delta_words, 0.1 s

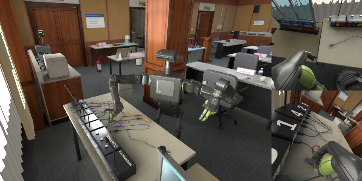R -223 799 1161, -18 98 1, -31 -7 95, 9, tips 15 32 125, 24 56 126, 6 56 125, -10 43 56, -22 42 51. L 452 563 912, -18 87 45, 39 -36 85, 96, tips 15 12 123, 23 -106 124, 6 -106 125, -10 -40 66, -21 -39 60. Base. Camera 1642, 0 40 91, 100 0 0

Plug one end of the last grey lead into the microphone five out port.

R left 20 up 2 near 15 ccw 1 tipright 1 close 9t501514496i498492498m499494497r500500500l501500500 L right 0t500500500i499500500m500500500r500500500l500500500 B500500500
